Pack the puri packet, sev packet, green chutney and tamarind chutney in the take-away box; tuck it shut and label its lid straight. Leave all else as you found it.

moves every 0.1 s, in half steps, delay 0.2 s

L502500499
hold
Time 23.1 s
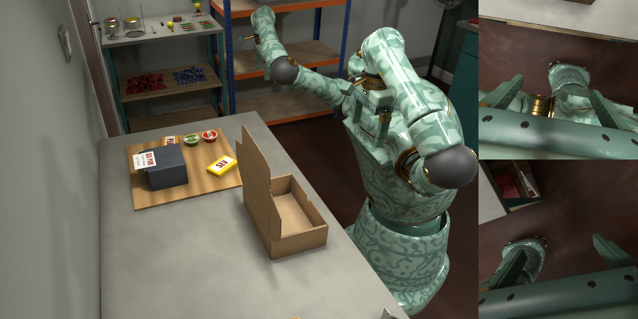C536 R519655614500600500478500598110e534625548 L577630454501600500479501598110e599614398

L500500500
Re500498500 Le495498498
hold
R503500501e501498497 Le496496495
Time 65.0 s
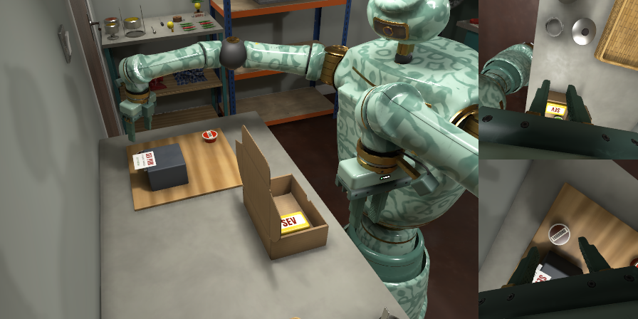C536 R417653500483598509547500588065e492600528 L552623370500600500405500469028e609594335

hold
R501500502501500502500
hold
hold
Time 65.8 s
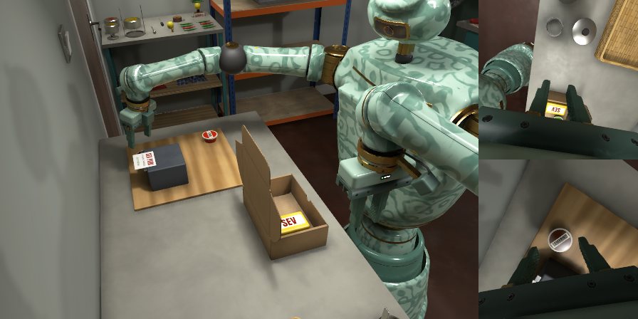C536 R416660501482598510547500588065e492604526 L552623370500600500405500469028e609594335

R503556501
R500538500
R502520499
R502506499
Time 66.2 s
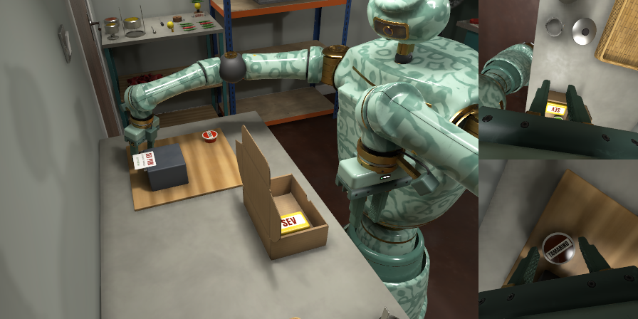C536 R416674501482598510547500588065e492611526 L552623370500600500405500469028e609594335

hold
R500498500500500500485
hold
hold
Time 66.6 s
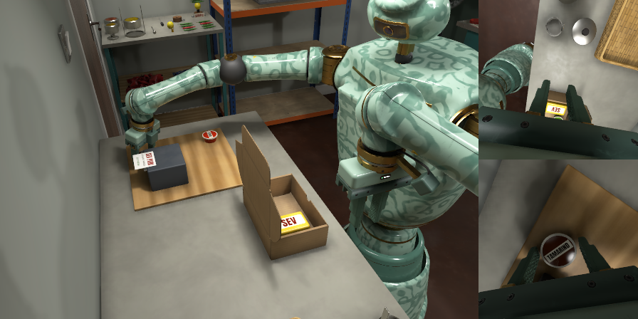C536 R416675501482598510547500588054e492612526 L552623370500600500405500469028e609594335

hold
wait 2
R503474501
R503446501e501466508
R506416500
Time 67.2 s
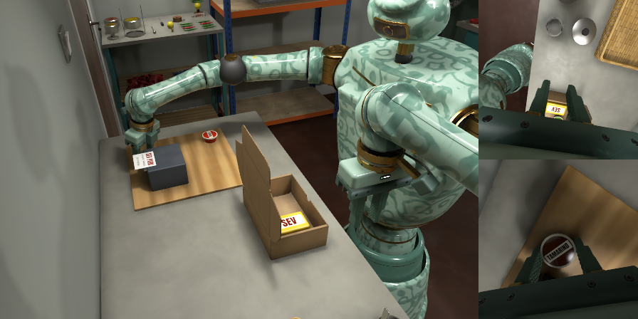C536 R416675501482598510547500588052e491613526 L552623370500600500405500469028e609594335

R518398498500498500500
R547404495500492500500
R579422490500486500500
R606452487499482498500
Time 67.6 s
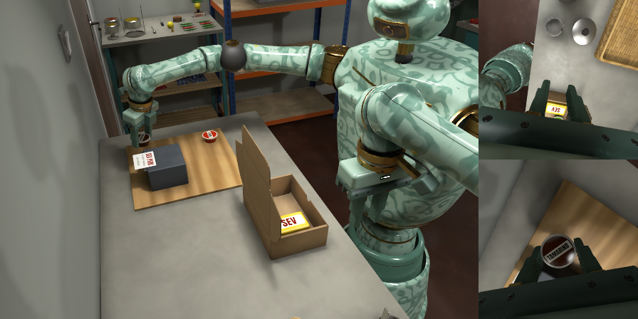C536 R419656500481598509546500589052e492603529 L552623370500600500405500469028e609594335

R620482484501482497500
R624498484501482497500
R623500482499480496500
R625500482499478496500
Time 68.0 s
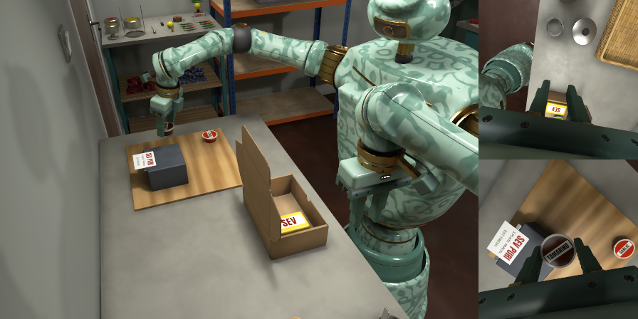C536 R442648497479598507534500594052e498596548 L552623370500600500405500469028e609594335

R624500478500480496500
R621502470500480496500e513484517 Le499500498
R618502463501478497500
R618500455499478498500
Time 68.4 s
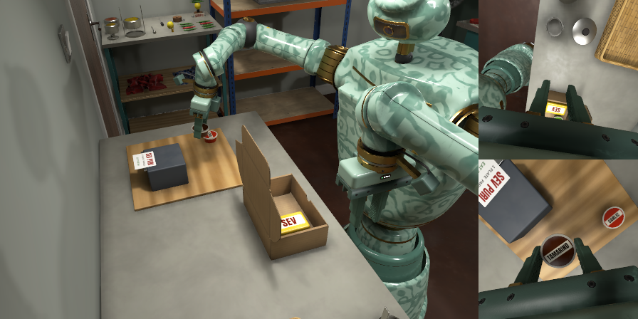C536 R468647492479598504519500598052e503595558 L552623370500600500405500469028e609594335

R612500446499478498500
R605500433501478497500
R599500421501478497500
R587500412499478498500
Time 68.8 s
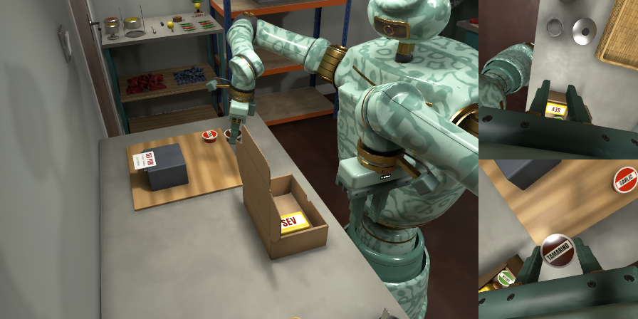C536 R493648481479598501502500600052e503590555 L552623370500600500405500469028e609594335

R580500404497478499500
R573502398499478498500
R568504394499480498500
R564512397497480499500e500498379
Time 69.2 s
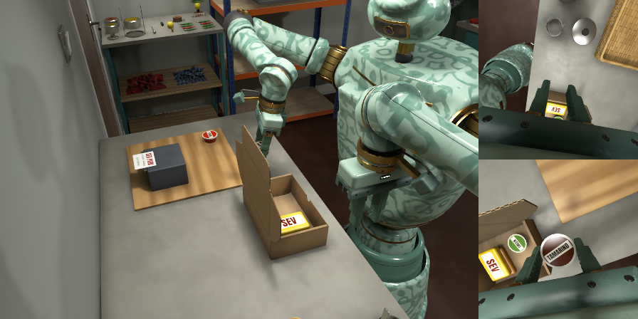C536 R511648462479598498486499599052e498583534 L552623370500600500405500469028e609594335

R559522410498482501500e502516390
R541532438497488499500e503522422
R522536466497494499500e499524456
R508524488e496520484
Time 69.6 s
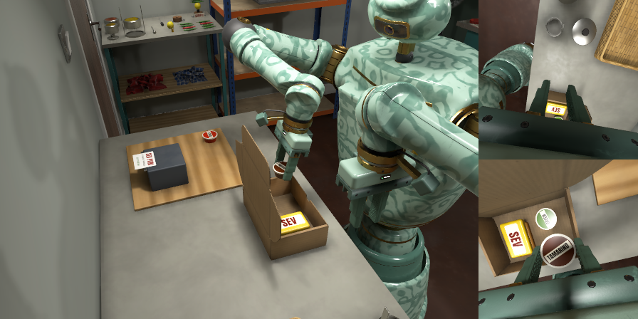C536 R524651442479598495473499596052e498581507 L552623370500600500405500469028e609594335

hold
hold
hold
R499518498
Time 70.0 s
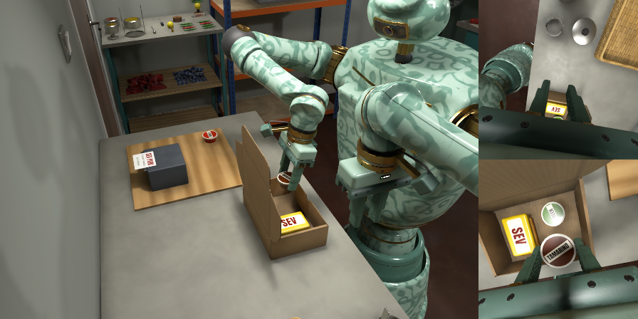C536 R526655439480598494472500596052e498584501 L552623370500600500405500469028e609594335

R499538496500498500500
R499556498
R500564500
R500562500
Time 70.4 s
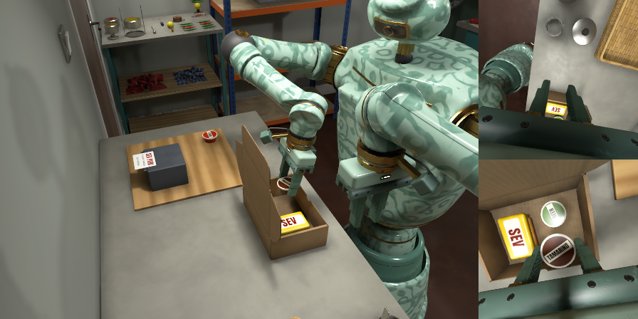C536 R525661439480598494471500596052e497588500 L552623370500600500405500469028e609594335

R502554499
R503540501e493538498
R501526502499500498509e496530501
R500514500
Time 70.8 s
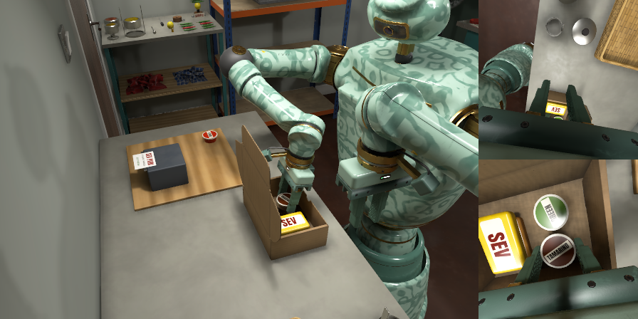C536 R525675438480598494471500596052e495597497 L552623370500600500405500469028e609594335

hold
hold
R501498502
R501498502
hold
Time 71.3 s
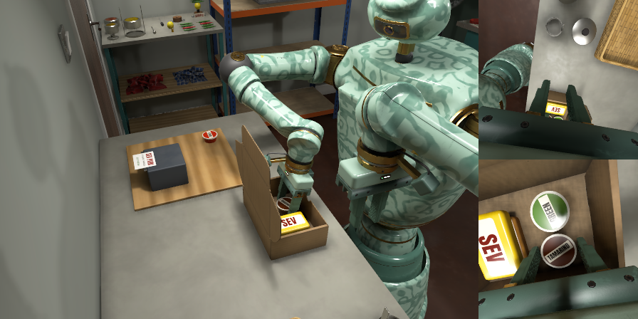C536 R525677438481598494471500596061e495601497 L552623370500600500405500469028e609594335

hold
R500474500 L478500504
R499446503499498503467 L450500508500498500500
R494418513498492501500 L419500504
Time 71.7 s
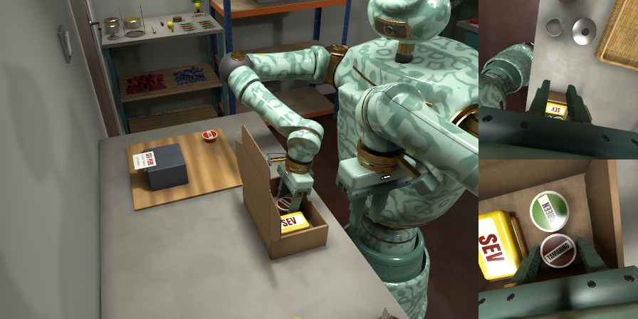C536 R525677439481598494471500596061e495601498 L552623370500600500405500469028e609594335

R489398523499486498500 L395500498500498500500
R482392539499474498500e500448581 L381500495
R477396553497464497500e497470608 L375500491498496501500
R471404566494456496500 L374500489
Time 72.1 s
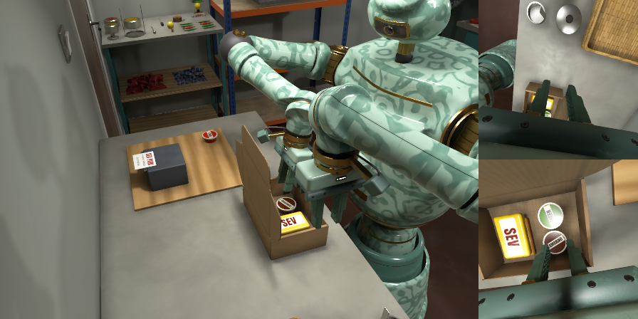C536 R523657442481598491463501593028e495589504 L532623370501600501405501468028e595592339

R465412573495450498500 L377500490499498503500
R454418562495444498500 L385500489499498503500
R445422548493440498500 L396500489499498503500
R425432523492436501500e506540564 L416500491499498503500
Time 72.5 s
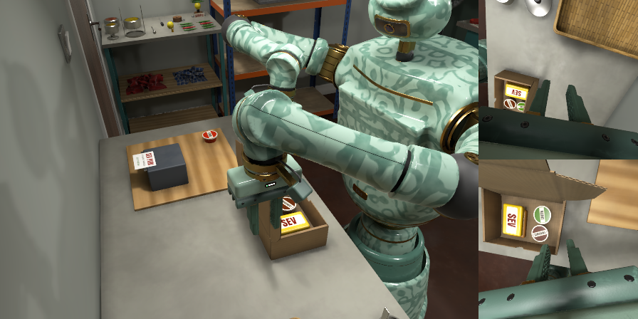C536 R516637456487597481433506574028e496585531 L505623368501600500406501466028e575588352

R407444496489430504500 L438500493499498503500
R398460467487432505500 L464500494
R396472449485436506500
R398484437484442508500
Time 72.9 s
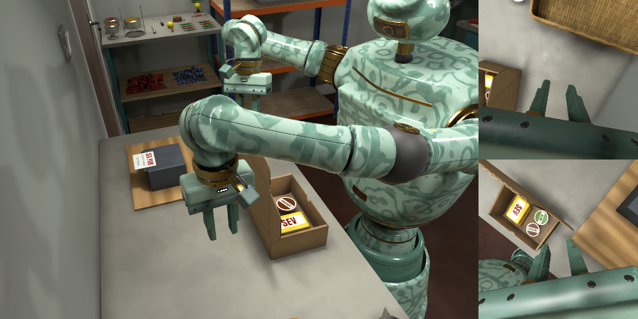C536 R498623459499595470406509533028e498593545 L488624366501600501407501464028e559587371

R399492429484446508500
R401498428486450507500
R406500430486454507500
R428500443488464509500
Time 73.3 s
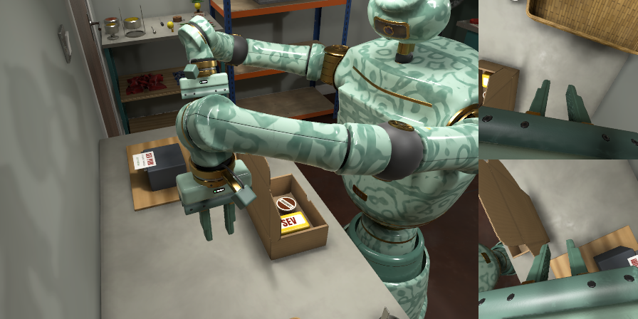C536 R476619445510591461401506489028e493599531 L488624366500600500407500464028e557587373

R451502460492476507500
R473502478495488504500
hold
hold
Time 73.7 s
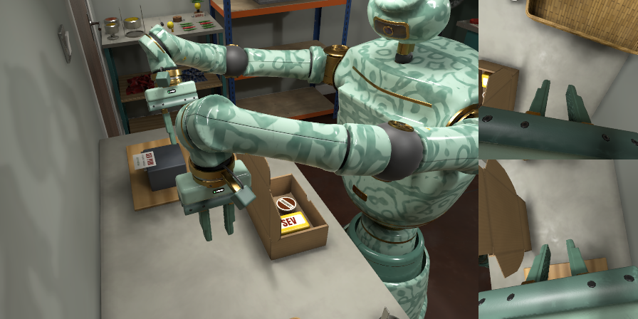C536 R462619434517589458406501465028e492601512 L488624366500600500407500464028e557587373

hold
B498500499
B488501496
B472503492
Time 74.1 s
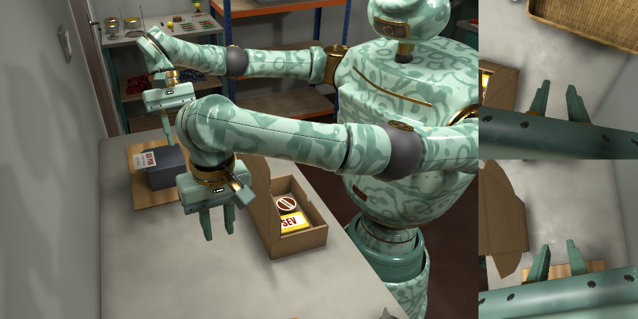C536 R462620434517589457407500464028e492601510 L488624366500600500407500464028e557587373

B458504488
B450506484
B447508482
B449508483
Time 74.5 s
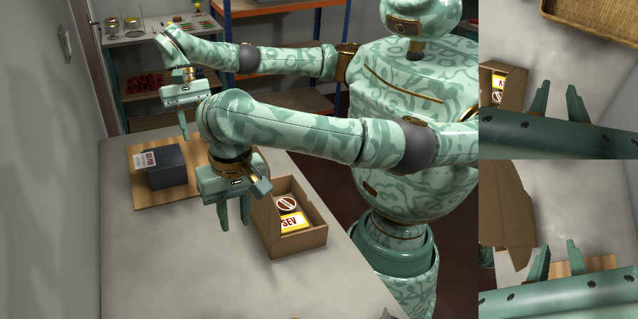C536 R473620442516589457406501466028e503601517 L497624374500600500406501466028e566586378

B458504489
B471501493
B486499497
hold
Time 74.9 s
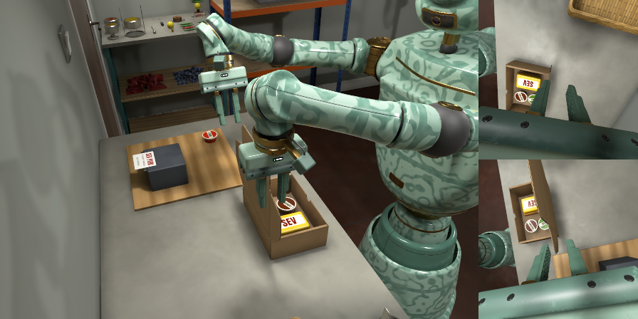C536 R492620456513589456404500471028e526601529 L513624386500600500404500471028e582587388

hold
hold
hold
hold
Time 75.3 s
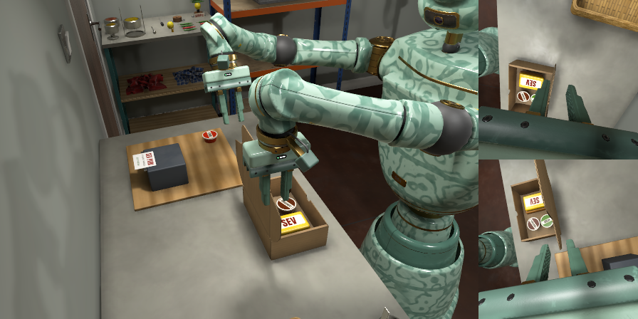C536 R493620457514589456404501471028e529601531 L514624387500600500404500471028e584587389

hold
hold
hold
hold
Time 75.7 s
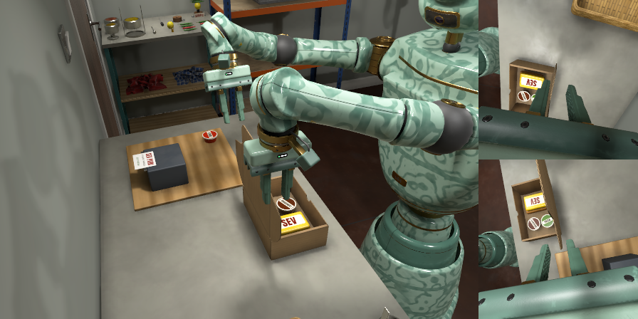C536 R493620457513589456404500471028e529601531 L514624387500600500404500471028e584587390

R503518503 L506506504
R503540503 L511518507500498500500
R503552503 L510528505
R503556503 L505534502
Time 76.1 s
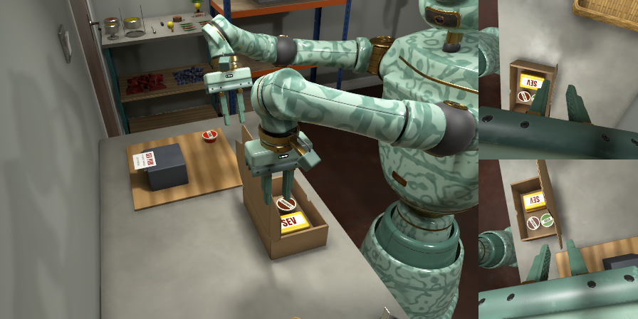C536 R493623458513589456404500471028e529602532 L515625388500600500404500471028e585587388

R503558503 L503536501
R503558501 L503536501
R502550499 L502530499
R500536500 L500520500
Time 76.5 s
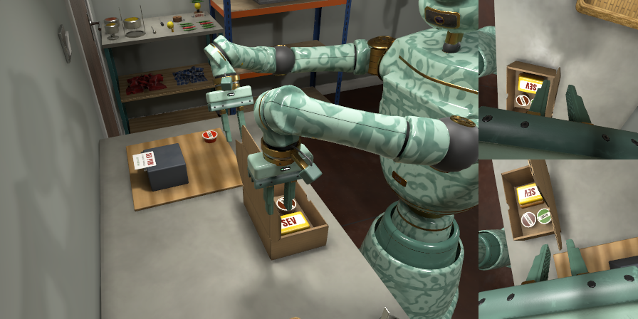C536 R494637458513589456404500471028e529613536 L516634388500600500404500470028e587592382

R501518502 L501510502
L503502501
hold
R502498499501500502472 L502498499500500500472
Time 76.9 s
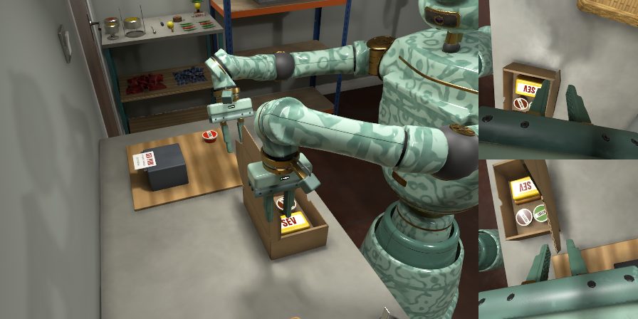C536 R494642458513589456404500471028e529616536 L516637389500600500404500470028e587594381

hold
hold
hold
hold
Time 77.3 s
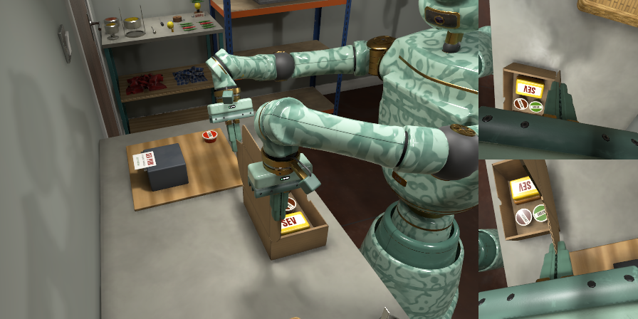C536 R494642458513589456404500471001e529616536 L516637388500600500404500470001e587594381

hold
R508500504499516498500 L505498502501484502500
R517500505499534498500 L512500504501466502500
R527500503500552500500 L519500510500448500500
R532502501500566500500 L522500513500432500500
R537502495500576500500 L522500520500424500500
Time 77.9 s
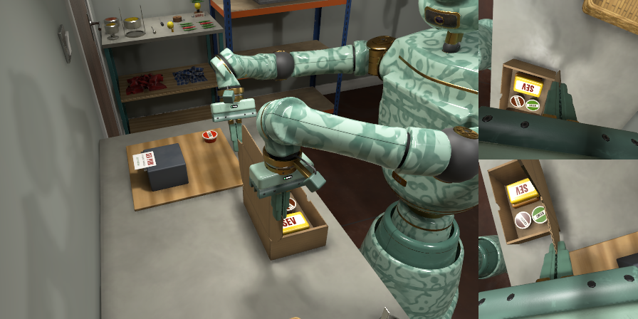C536 R495642458507589455401500484001e529617540 L517637389500600500409499459001e588595379

R537502491500580500500 L521500522502420499500e507518485
R537502484501582497500 L518500525502416499500e503520490
R533502479501580497500 L512500527499418498500e498516501
R527502475502578499500 L508500527501422497500e496508506
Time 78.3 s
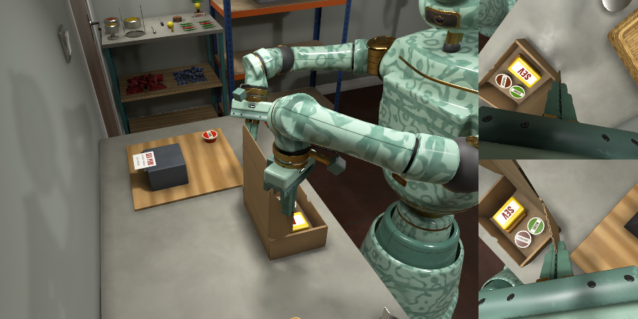C536 R502642458482589457408499539001e530614548 L522637393499600500444499417001e590597375

R523502475502572499500 L506500528502426499500e496502506
R516502475502564499500 L503500525501434497500e493502511
R513502476500556500500 L499500522502444499500e493502509
R511504483499540503500 L502500516501460502500
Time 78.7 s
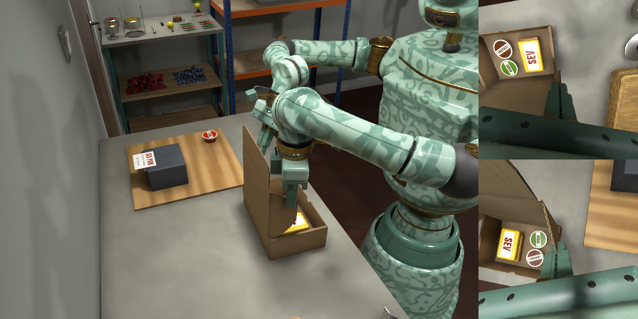C536 R508642453462589475445500584001e529604538 L523637399499600499500499400001e590599375

R510506492498522507500 L506502511498476507500
R515512499494510519500 L516508509496488518500
R521520505492504531500 L527516509491496529500
R527528509489500540500 L535524508487498539500e548540444
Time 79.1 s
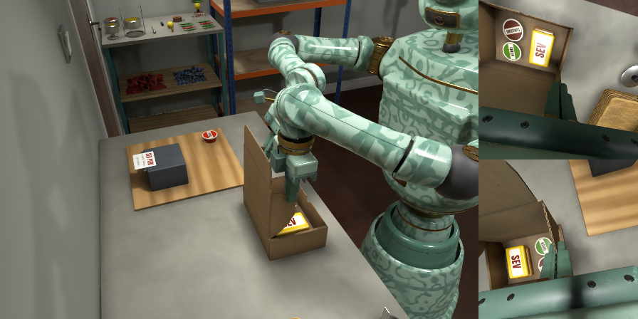C536 R511643449453587487474501596001e530598529 L524637402496600498532500405001e589601375

R527534509488500547500 L538530510485500546500e558534443
R525540510487500552500e499534475 L538534510485500550500e558526449
R522540507488500549500 L535538508485500550500e554518457
R517538505488500543500 L529536509486500543500e540508470
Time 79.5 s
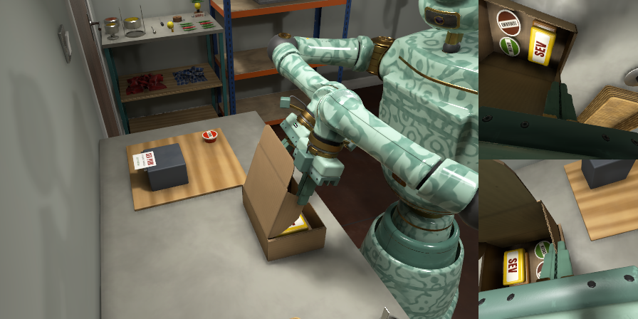C536 R516648450429567480475502597001e530600528 L530642404467594489533500406001e600609363

R512530504491500533500e502558471 L520528508489500534500e527490481
R507516502496502518500 L510516505496500518500e514484491
R503506501
hold
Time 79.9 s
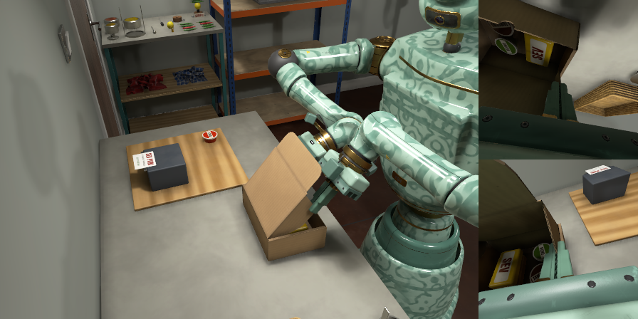C536 R520656451411538474473503596001e530611522 L537650406438576480533502405001e609611356

hold
R501500502500500500500 L503500501500500500512
hold
L500498500
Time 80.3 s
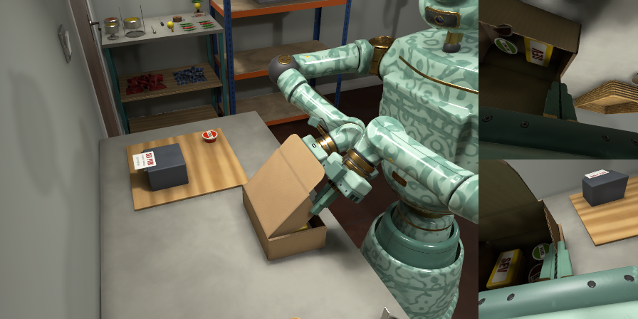C536 R520656451410536475474503597001e530613521 L537651406436574480532503405001e610610356

L500498500
L510488503e502484499
L529470504e509460497
L542444499495506493500
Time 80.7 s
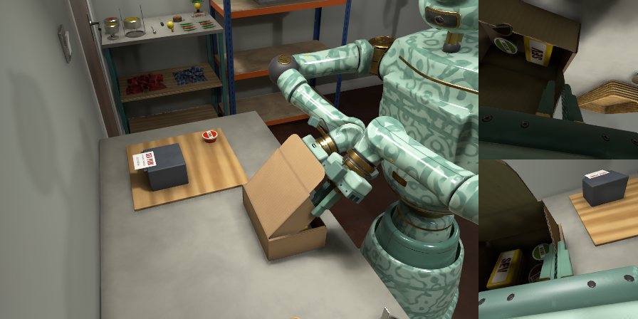C536 R520657451410535475474502596001e530613521 L537651406436574480532503405013e610610356

L550422490490520484500
L543414478482536475500
L527414464476550464500
L508422465472558459540
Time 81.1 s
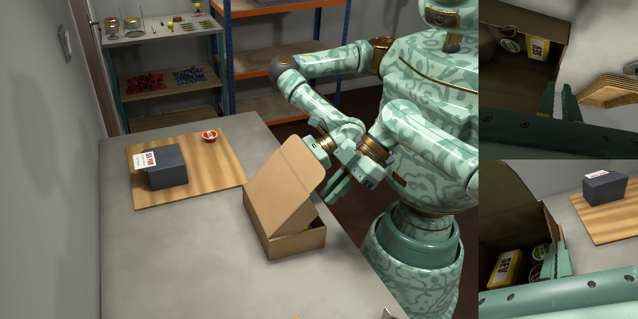C536 R520657451410535475474502596001e530613521 L545640406438577482526498403013e615600354

L494432477474562458540
L473454501479564461530
L447476535482568464500
R500500500 L427494557485570465500
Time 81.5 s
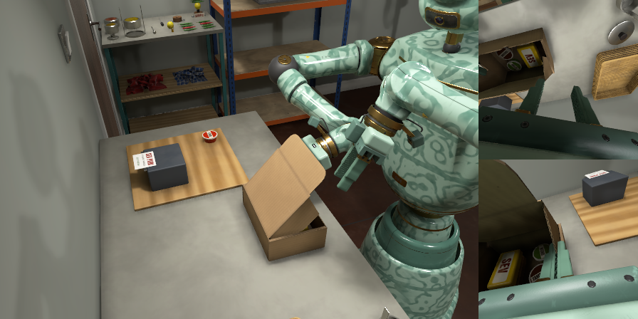C536 R520657451410535475474502597001e530613521 L547623399456589488481478404053e620587354

L417502569489570466500
L424512577492568467500
L445528582495568470500
L470534575497560475500
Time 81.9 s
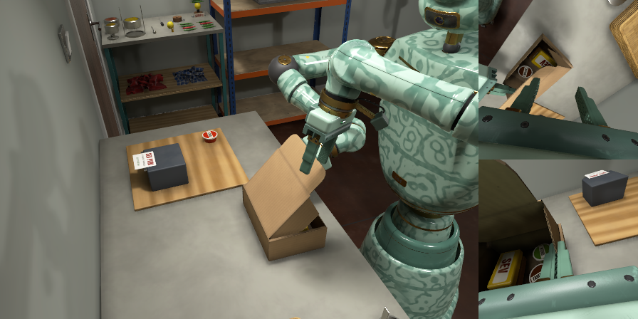C536 R520657451410535475474502597001e530613521 L533620409479598496431482430060e602579370

L489534557500542483500
L508532538501524491500
L525534521499510503500
L529534510497502510500
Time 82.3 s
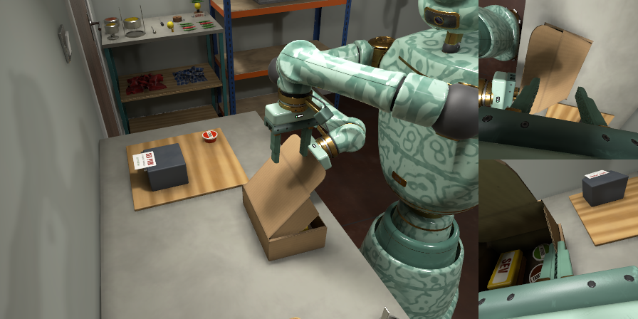C536 R520657451410535475474502597001e530613521 L525626425498600499406498466060e588579389

L521532505497500510500
L511530502498500507500
L504530500498500507500
L497530499497500510496
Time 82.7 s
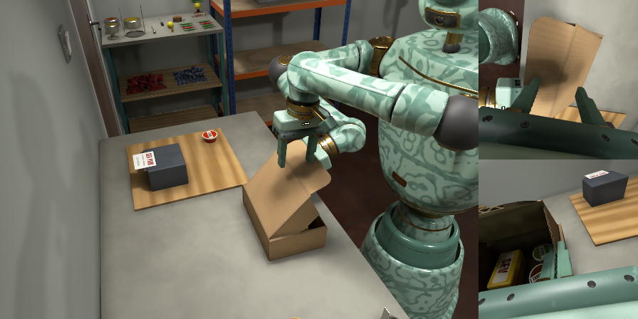C536 R520657451410535475474502597001e530613521 L529633428494600498405494470060e589582384

L495528498497500510500
L492524496497500510489
L490520497496500508500
L489516498496500508489
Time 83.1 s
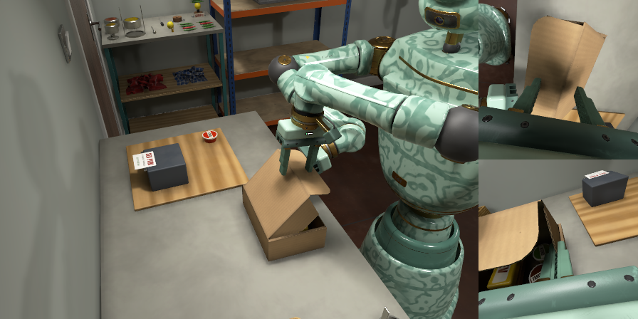C536 R520657451410535475474502597001e530613521 L529640428488599496405487470056e589586381

L488514496496500508500
L490510495498500505489
L490508495500500504500
L493508498499500503493
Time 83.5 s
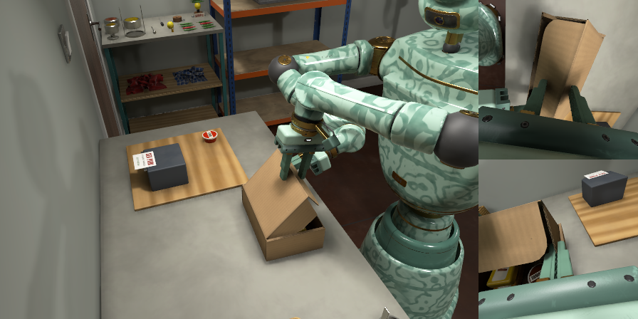C536 R520657451410535476475502597001e530613521 L527643427482598494406481471037e589588381

L495506498
L497504499500500500500
L497504499
hold
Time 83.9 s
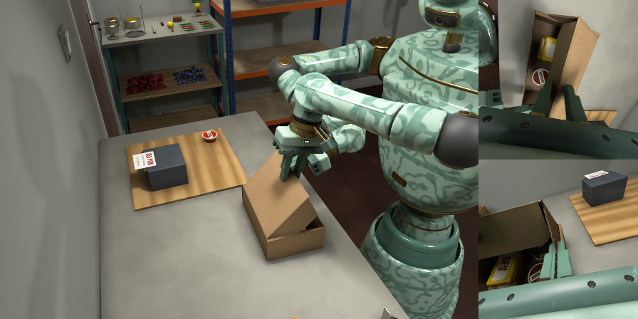C536 R520657451410535475474502597001e530613521 L526644427480598493407479471022e589588381

hold
hold
R503500501499500498513
hold
hold
